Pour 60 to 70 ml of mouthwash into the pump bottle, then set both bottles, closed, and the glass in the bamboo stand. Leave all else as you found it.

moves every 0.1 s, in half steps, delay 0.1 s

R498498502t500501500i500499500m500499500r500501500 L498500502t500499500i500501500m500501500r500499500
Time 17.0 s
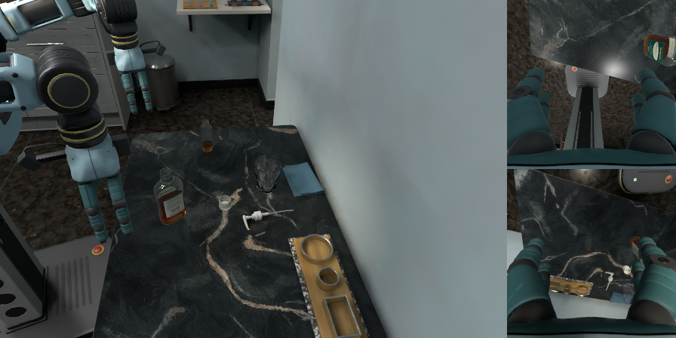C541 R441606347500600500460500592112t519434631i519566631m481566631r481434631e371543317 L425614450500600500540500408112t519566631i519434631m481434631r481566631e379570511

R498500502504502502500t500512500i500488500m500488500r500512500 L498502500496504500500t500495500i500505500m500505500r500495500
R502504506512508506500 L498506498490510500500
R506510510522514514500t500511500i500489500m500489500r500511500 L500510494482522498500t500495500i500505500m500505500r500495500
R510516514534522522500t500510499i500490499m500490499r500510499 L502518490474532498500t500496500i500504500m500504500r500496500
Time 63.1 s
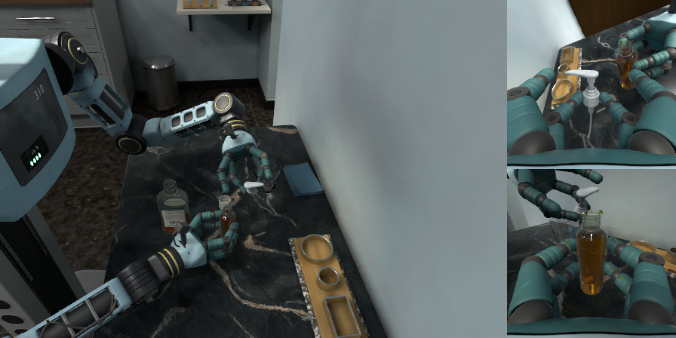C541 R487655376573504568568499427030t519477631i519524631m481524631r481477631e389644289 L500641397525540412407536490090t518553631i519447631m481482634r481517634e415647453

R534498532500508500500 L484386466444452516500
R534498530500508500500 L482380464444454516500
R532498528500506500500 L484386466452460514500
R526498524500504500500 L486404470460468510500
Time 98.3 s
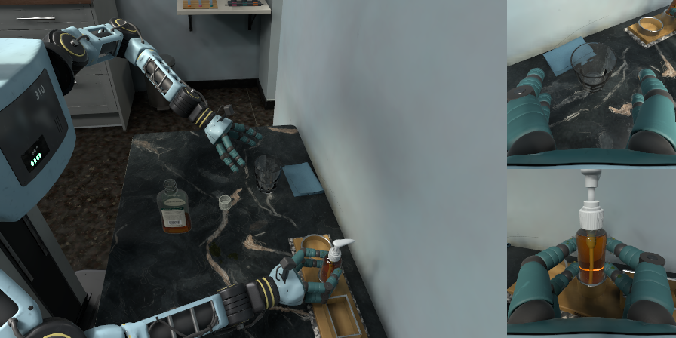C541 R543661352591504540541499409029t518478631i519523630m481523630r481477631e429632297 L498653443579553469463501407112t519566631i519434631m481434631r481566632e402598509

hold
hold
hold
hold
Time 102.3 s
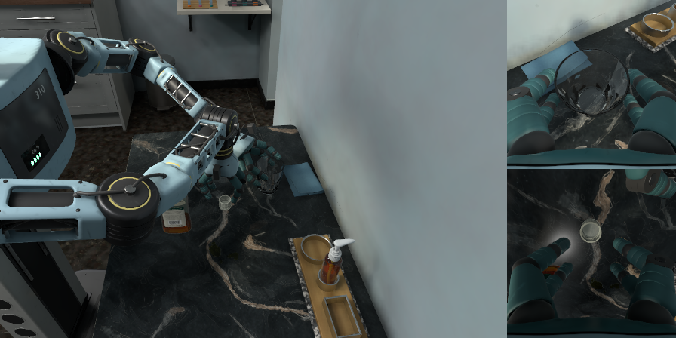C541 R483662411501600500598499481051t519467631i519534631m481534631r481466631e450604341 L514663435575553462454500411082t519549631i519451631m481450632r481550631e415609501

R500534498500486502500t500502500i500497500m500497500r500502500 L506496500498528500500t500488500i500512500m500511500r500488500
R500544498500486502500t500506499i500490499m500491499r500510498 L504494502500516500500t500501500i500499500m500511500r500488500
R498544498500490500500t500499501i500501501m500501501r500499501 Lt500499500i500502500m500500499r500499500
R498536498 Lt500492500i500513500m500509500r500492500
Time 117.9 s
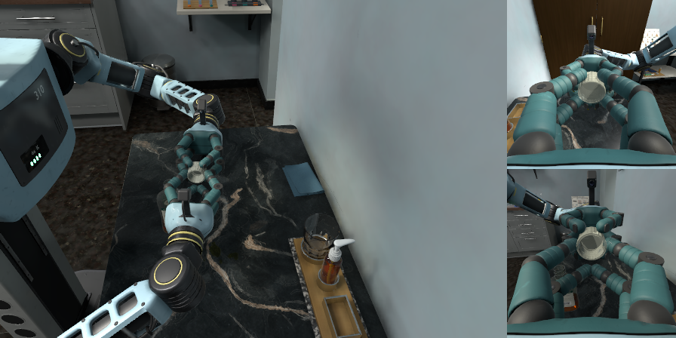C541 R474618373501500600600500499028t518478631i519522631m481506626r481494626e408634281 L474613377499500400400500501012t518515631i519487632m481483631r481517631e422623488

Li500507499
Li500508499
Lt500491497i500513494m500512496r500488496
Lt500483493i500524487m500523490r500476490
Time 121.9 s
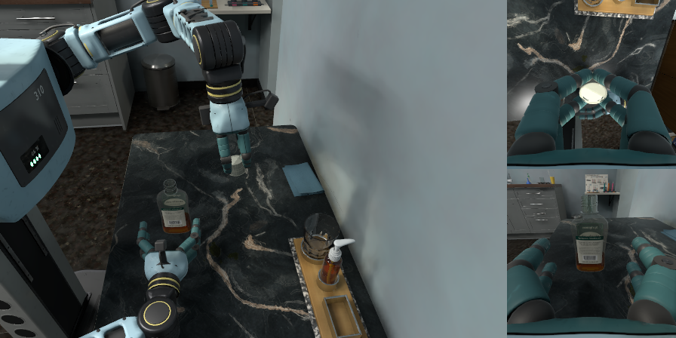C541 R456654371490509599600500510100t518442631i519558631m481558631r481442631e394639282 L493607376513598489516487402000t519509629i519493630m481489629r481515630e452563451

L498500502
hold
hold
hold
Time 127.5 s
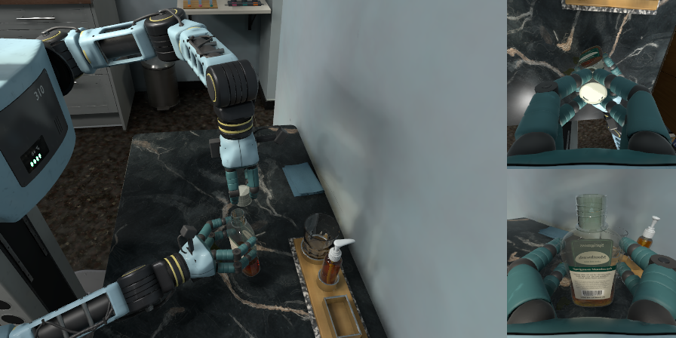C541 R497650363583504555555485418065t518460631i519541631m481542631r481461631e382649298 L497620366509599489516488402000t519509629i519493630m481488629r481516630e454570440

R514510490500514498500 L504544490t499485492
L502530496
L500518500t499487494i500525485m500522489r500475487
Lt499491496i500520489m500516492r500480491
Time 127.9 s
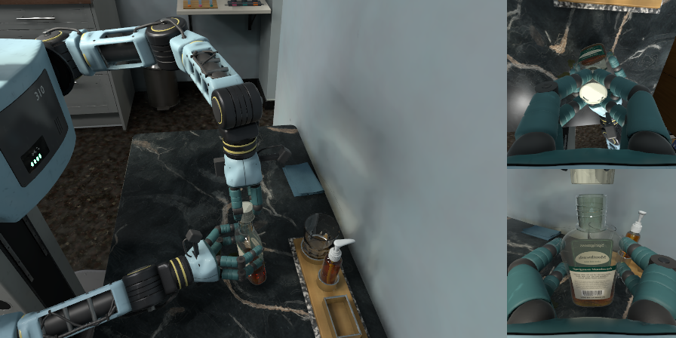C541 R499651360587503548548484414065t518460631i519541631m481542631r481461631e380651306 L498628364509599488516487402000t519509629i519494630m481489629r481515630e455573437

hold
Lm500517492
hold
hold
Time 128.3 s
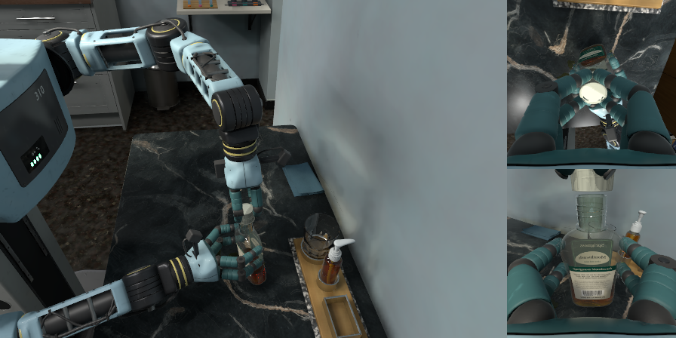C541 R499651361587503548548484414065t518460631i519541631m481542631r481461631e380652307 L498628364509599488516487402000t519509629i519493630m481488629r481516630e455574437

L494498500
L492498500
hold
L496500500
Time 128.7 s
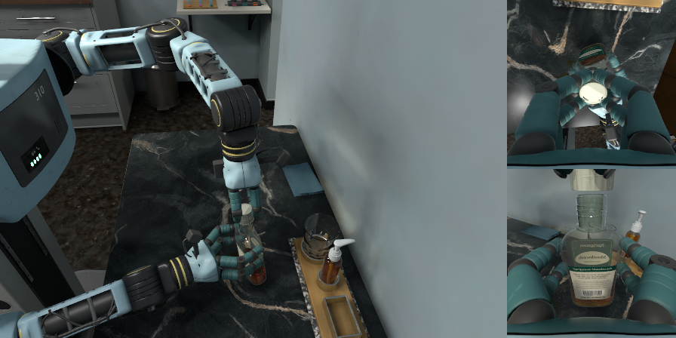C541 R499651361587503548548484414065t518460631i519541631m481542631r481461631e380652307 L498628364509599488516487402000t519509629i519493630m481488629r481516630e455574437

L498504500
L498508500
L500510500
L500512500
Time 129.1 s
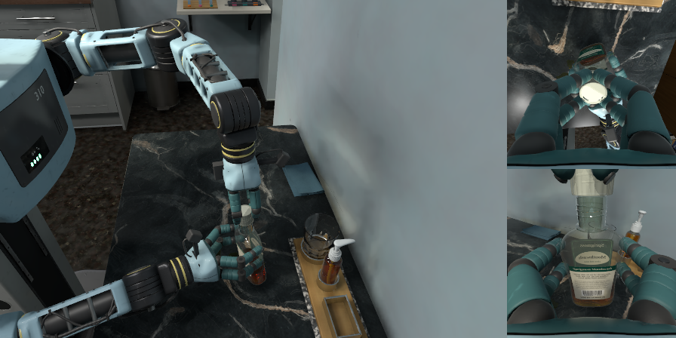C541 R499651361587503548548484414065t518460631i519541631m481542631r481461631e380652307 L498629363509599488516487402000t519509629i519493630m481488629r481516630e455574437

L500512500
L498512500
L498510500
R498498502 L500510500
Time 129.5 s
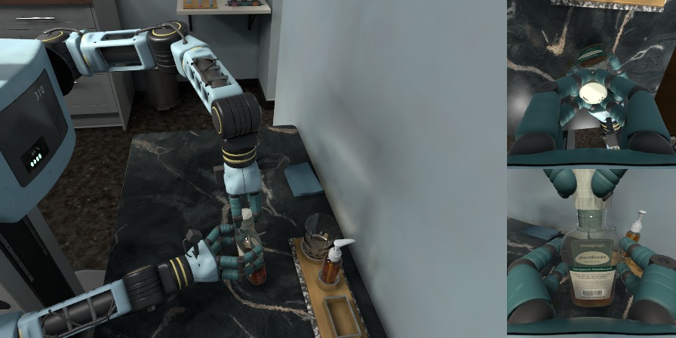C541 R499651361587503548548484414065t518460631i519541631m481542631r481461631e380652307 L498631363509599488516487402000t519509629i519493630m481488629r481516630e455575437

L500510500
L500510500
hold
L498504502t499489495i500522487m500519490r500478489
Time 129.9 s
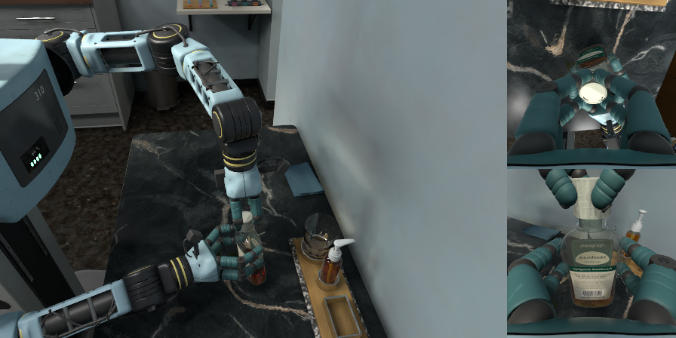C541 R500652361587503548548484414065t519461631i519542631m481542631r481461631e380652307 L498633363509599488516487402000t519509629i519493630m481488629r481516630e455576436

R498498502 L498498502t499487494i500526484m500523488r500474487
hold
hold
hold
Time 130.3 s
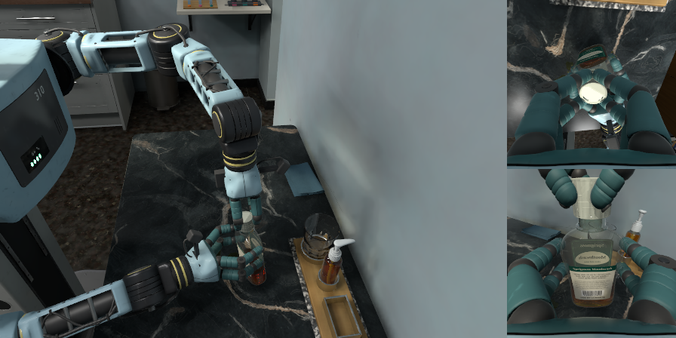C541 R500652361588503548548484414065t519461631i519542631m481542631r481461631e380652307 L498633363509599488516487402000t519509629i519493630m481489629r481516630e455576436

hold
hold
R498498500500498500500 L498498500504526496500t499491496i500520489m500517492r500480491
L498498500508556494500
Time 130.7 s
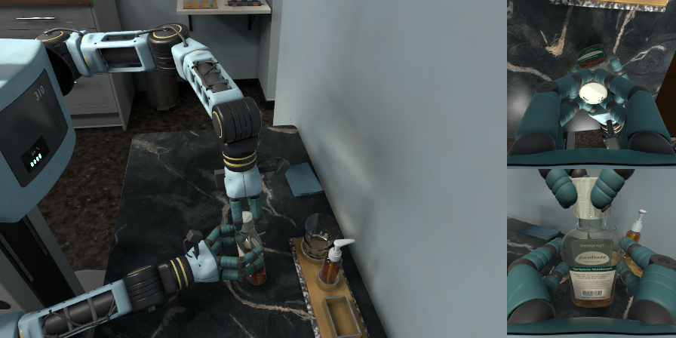C541 R500652361587503548548484414065t519461631i519542631m481542631r481461631e380652307 L498634363509599488515487402000t519509629i519493630m481489629r481516630e455576436

R498498500498494500500 L500498500514592490500
R498498502498490500500 L500500500516618488500t499490495i500522487m500518490r500478489e498500486
R498496502498486500500 L498500498518632486500t499488494i500524485m500521489r500475488
R498496500498484500500 L498500498518638484500t499486493i500527483m500524487r500472486
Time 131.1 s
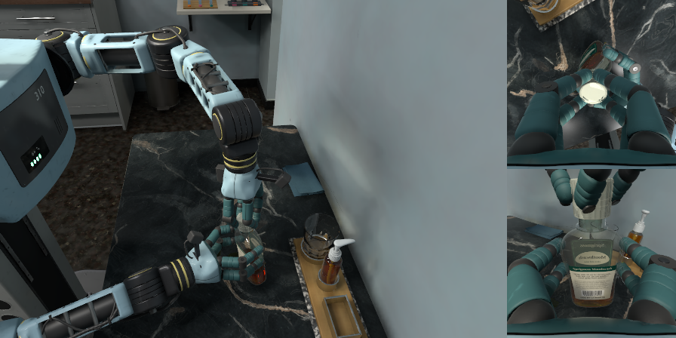C541 R500652361585504552552484416065t519461631i519542631m481542631r481461631e382651303 L499634363509599491458496409000t519509629i519493630m481488629r481516630e455577434

R498496500496480500500 L498500498518638484500t499485492i500528481m500525485r500471484
R498494504496478502500 L498500498520638484500e498498496
R500494506496476502500 L496500498520638484500
R500496502496474502500 L496500498520640484500
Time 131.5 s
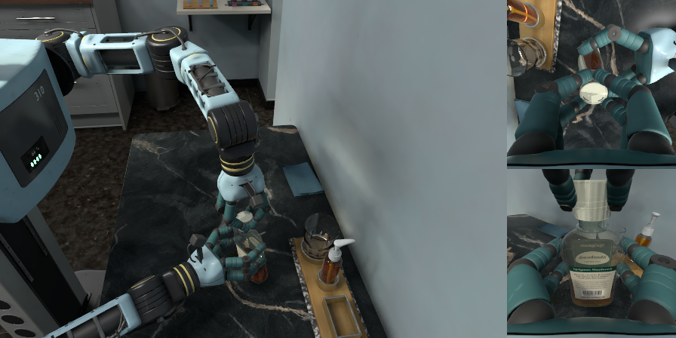C541 R500651361579505562562484423065t519461631i519542631m481542631r481461631e390644288 L499633362513599494405511472000t520509628i519494630m481489629r481516630e455577434

R500500494492474502500 L496502498518640486500
R500500488492474502500 L496504498518640486500e502502504
R500498492492472502500 L494502500518638486500
R500496496494470504500 L494500502518640484500
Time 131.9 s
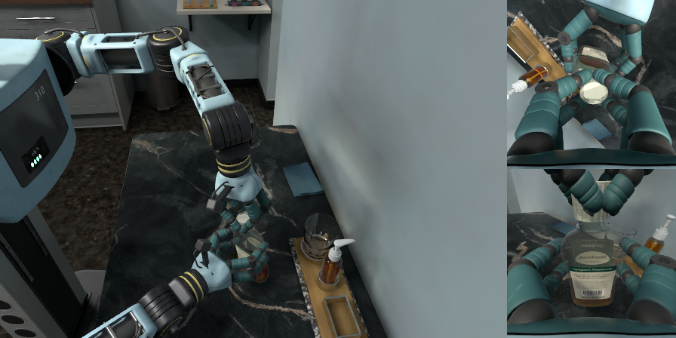C541 R500652361568508573573483434065t519461631i519542631m481542631r481461631e409622271 L498634362516598493419517555000t520509628i519494630m481489629r481516630e455577435

R500496498494468504500 L494500504518638484500e502502516
R502498498494468504500 L496502504518638484500
R502498498494468504500 L496502506520638484500
R500498500494470504500 L496502506520640484500e502504510
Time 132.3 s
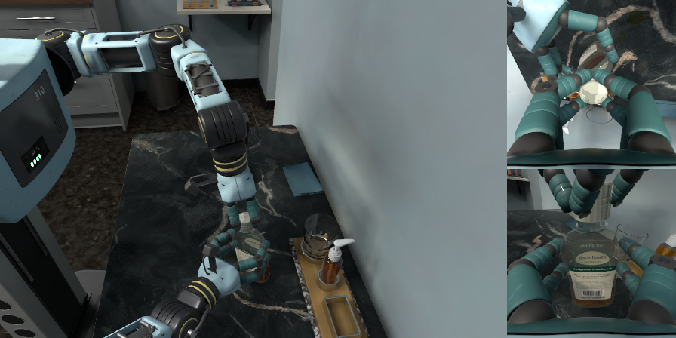C541 R500652360554511584584483448065t518461631i519542631m481542631r481461631e420609269 L498634362519598489491513599000t520508628i519494630m481489629r481516630e455577437

R500496500496472504500 L496500508520640484500
R500496502496472504500 L496500508520638484500
R500496502496474504500 L498500508520638484500
R502498502496474504500 L500500506520638484500e500506504
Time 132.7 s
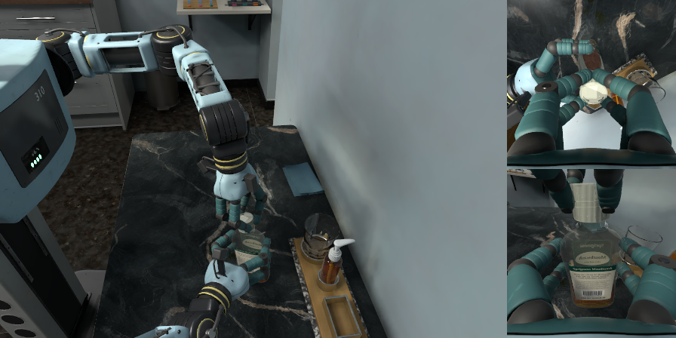C541 R500652360539515591592483464065t518461631i519542631m481542631r481461631e426602271 L497634362517597485570498572000t520508628i519494630m481489629r481516630e456578440

R502498502496478502500 L500500506520638486500
R500498502498480502500 L500500506520638486500
R498496502498484502500 L500498506520640484500e500504492
R498496502498486502500 L500498504518636484500
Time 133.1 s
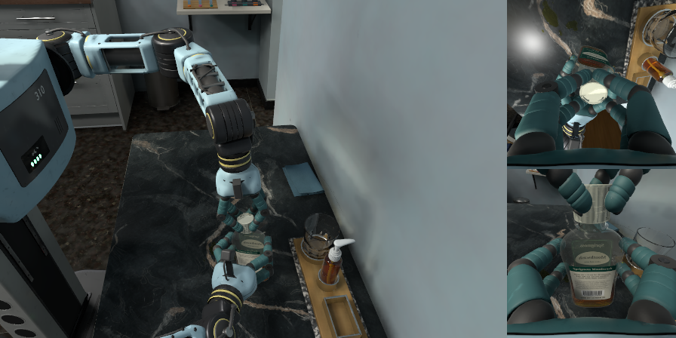C541 R500652360526517595596485476065t518461631i519542631m481542631r481461631e431598274 L498635363513598485599486494000t520509628i519494630m481489629r481516630e456579440

R498496502498490500500 L500498504516622486500
R498498502500492500500 L500500504514602490500
L500498502508564492500
L498498502504532496500
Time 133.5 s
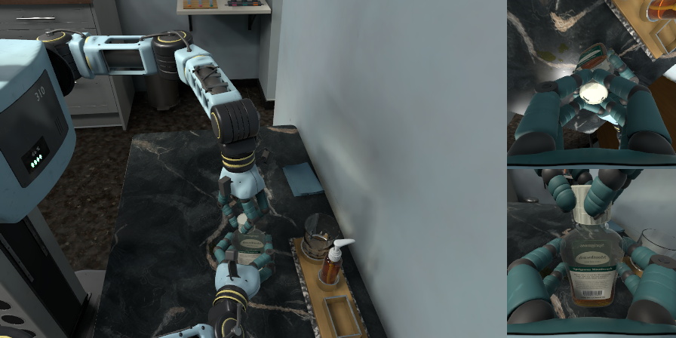C541 R500652360520518596597485482065t518461631i519542631m481542631r481461631e434597276 L498635363510599486569483429000t520509628i519494630m481489629r481516630e456580439

Lt499488494i500524485m500521489r500474487
Lt499491496i500519489m500516492r500480491
hold
Lt499492496m500516492
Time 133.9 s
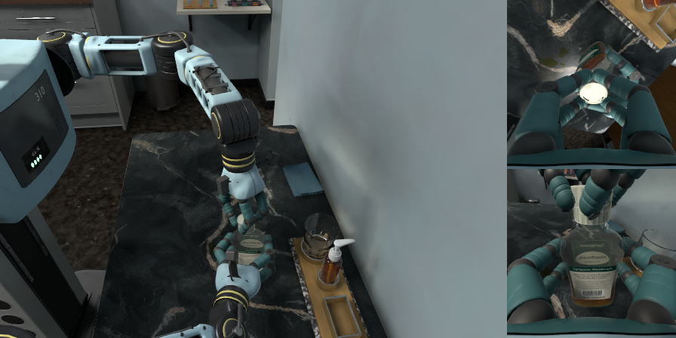C541 R500652360520518596597485483065t519461631i519542631m481542631r481461631e434597276 L498635363510599486562483424000t520509628i519493630m481489629r481516630e456581438

Lt499497498i500511493m500510495r500486494
L498496504t499507501i500496499m500497500r500498499
L498496502500500498500t499513503i500485501m500489502r500506501
L498496502502500498500t499514503i500483502m500487502r500507501
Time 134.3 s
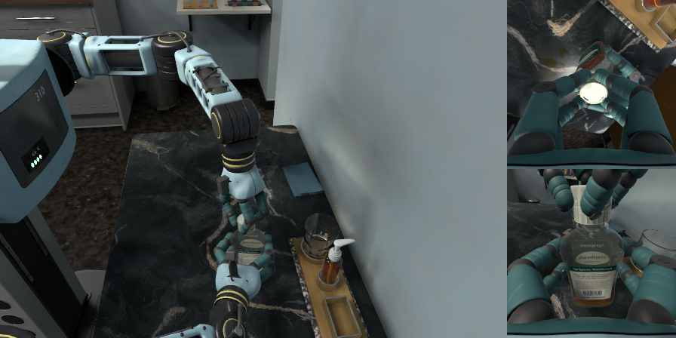C541 R500652360520518596597485483065t519461631i519542631m481542631r481461631e434598276 L498634363510599486562483424005t520512629i519491630m481487629r481518630e456581438

L498496502504498496500t499513502i500483501m500487502r500507501
L498498500504494496500t499505500i500491500m500494500r500506500e498492492
L498500500500472498500t500501500i500498500m500498500r500502500
L498502500494446502500t500498500m500501500
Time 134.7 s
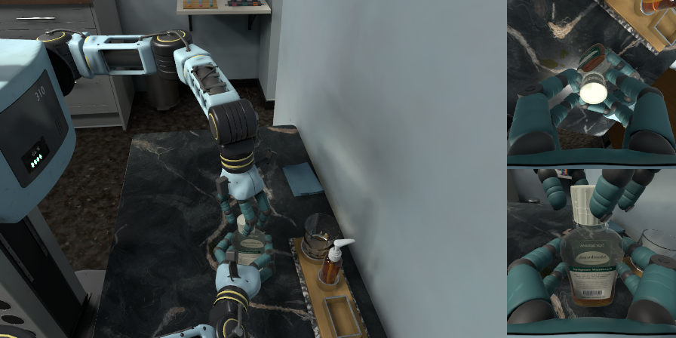C541 R500652360520518596597485483065t519461631i519542631m481542631r481461631e434598276 L498634363512599488564483425034t518525631i519475631m481475631r481525631e456580438

R498498502500502500500 L498502500488410508500r500499500e500496494
R498498502500504500500 L498500502484384512500
R498498502500508498500 L496498502482370514500r500499500
R496498502502510498500 L496498502482364516500
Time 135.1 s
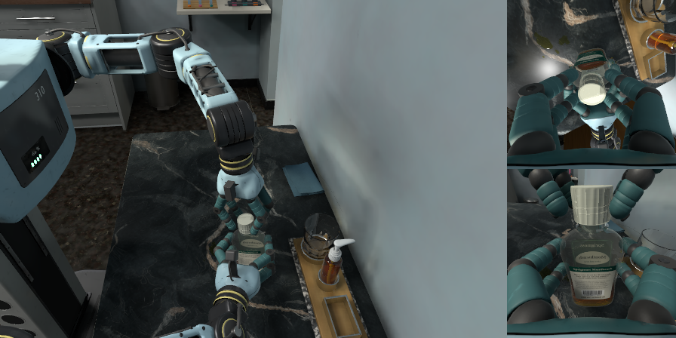C541 R500652360521518596597485481065t519461631i519542631m481542631r481461631e434598276 L498635363514598489595484473031t518524631i519476631m481476631r481524631e456579437

R496498502502514498500 L496500502482362516500e500498492
R494498502502518498500 L498500502482362516500
R496498502502522498500 L498498502480362516500
R494498502504524498500 L498498502480362514500e500498498
